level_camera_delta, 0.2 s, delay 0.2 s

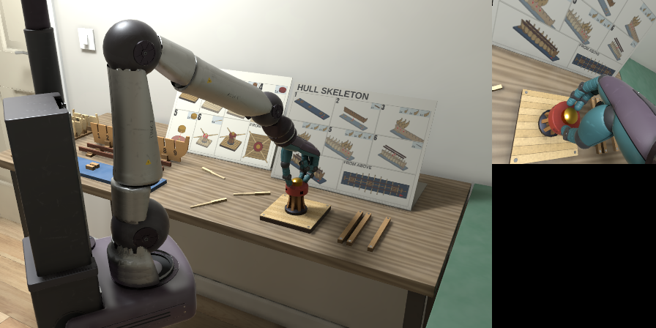R 125 534 1139, -1 100 -1, 81 1 58, 33, tips 15 23 124, 24 70 126, 6 71 125, -10 40 66, -21 39 60. Base. Camera 1439, 0 40 92, 100 1 0

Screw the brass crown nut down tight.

R501499501501445500501t500500500i500500500m500500500r500500500l501500499 B500500500
